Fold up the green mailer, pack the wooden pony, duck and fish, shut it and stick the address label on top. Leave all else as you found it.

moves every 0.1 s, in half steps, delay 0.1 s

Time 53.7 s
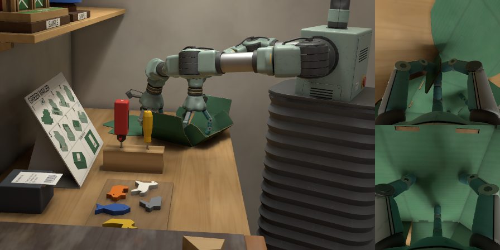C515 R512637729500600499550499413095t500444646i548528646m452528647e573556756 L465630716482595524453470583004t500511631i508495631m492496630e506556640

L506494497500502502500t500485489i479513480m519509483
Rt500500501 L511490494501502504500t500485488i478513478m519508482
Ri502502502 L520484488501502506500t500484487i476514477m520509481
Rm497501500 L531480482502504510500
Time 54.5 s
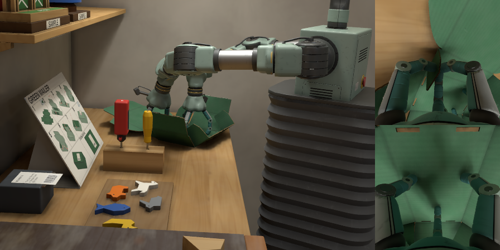C515 R512637728500600499550499414098t500447647i551529647m450530646e573556756 L471626712474593525458466584001t500509631i509495632m494500631e503551632

Rt500506500i488494500m511493500 L568494471499498516500i475513475
Rt500511499i481489499m518489499 L567504469501500516500
Rt500513499i478488498m520488498 L561514470503502514500
Rt500508499i484491499m511493499 L557522471505502513500
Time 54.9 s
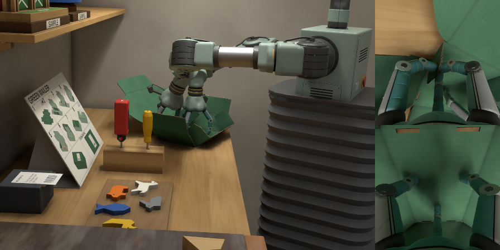C515 R512638728500600499550499414085t500451646i547527646m459524646e573556756 L480624707464590526462461584001t500509631i510496633m494500630e501547626

Rt500501500i492495500m500500501 L550530474504502511500e498510490
Rt500497501i500499502m493504502 L544534477504500511500e498516490
Rt500495501i503501502m491505502 L535534481503500507500
Rt500495501i505502502m490506501 L528534484501500506500
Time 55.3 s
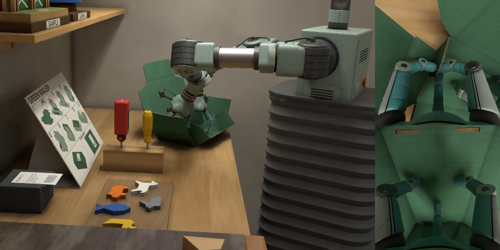C515 R512638728499600499550500414072t500453646i539522645m465520646e573556757 L488628703457586529465455582001t500509630i509495633m494500630e500548623

Rt500495501i506503502m491505501 L520528490t500485488i475513474
R504520501t500495501i506504502m493504501 L515524493
R506510501t500495500m495503500 L509518496
R506496501 L506512497
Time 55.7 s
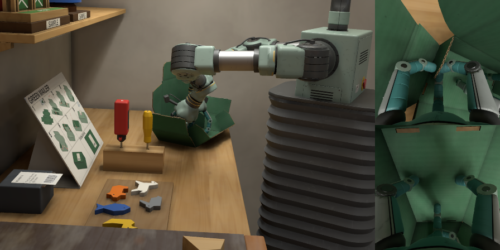C515 R512638728499600499550500414083t500450647i542523645m457525646e573557757 L491632701455585529466454582001t500509630i509495632m494500630e500551623

R506480501i504503501m497502500
R508460500496502503500t500498500
R524438497485518507500
R546422495472534512500t500501500i499500500m501499500
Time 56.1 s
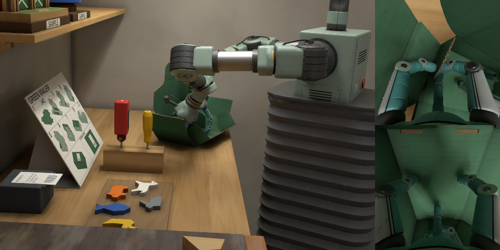C515 R512634728499600498550498413091t500446646i546526647m454527646e574555758 L491632701455585529466454582001t500509630i509495632m494500630e500551623

R568412495460548514500t500506500i493496500m507496500
R584408494452554515500t500504500i497498500m503498500
R594412490447554512500t500506500i493496500m507496500 Lt500486490
R596420490443552511500t500515498i483490497m518490497
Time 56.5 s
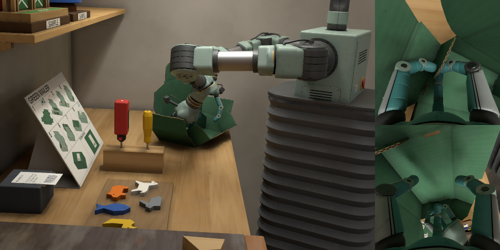C515 R523620727487596477525481405082t500450646i542524647m458524646e589553772 L491632701455585529466454582001t500509630i509495632m494500630e500551623

R593434488440550507500t500503500i497498500m503498500e649536565
R588450491438548506500t500509500i491495499m509495499
R579466497437546502500t500497501i506504501m494504501
R574484502435542500500t500499500i504502500m497502500
